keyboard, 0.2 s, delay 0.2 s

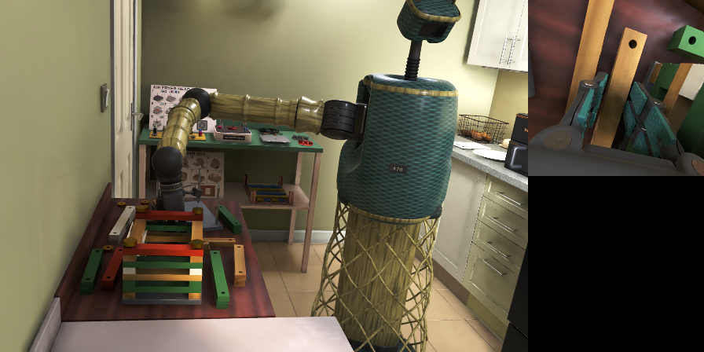R -196 584 1250, 18 98 -3, 18 -6 -98, 36. Base. Camera 626, 2 29 96, 100 -9 0

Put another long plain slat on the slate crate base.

> d1 w1 x36
